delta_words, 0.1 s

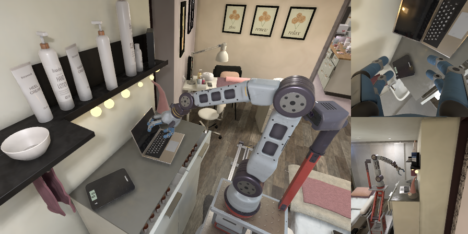R -83 587 737, -60 78 16, 80 58 16, 82, tips 18 -52 147, 18 46 147, -18 46 147, -18 -46 147. Base. Camera 1989, 1 57 82, 100 -1 0

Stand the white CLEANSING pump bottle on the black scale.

R left 35 up 44 tipaway 11 ccw 7 tipleft 9 close 10t500509500i500495500m500495500r500505500 B500500500
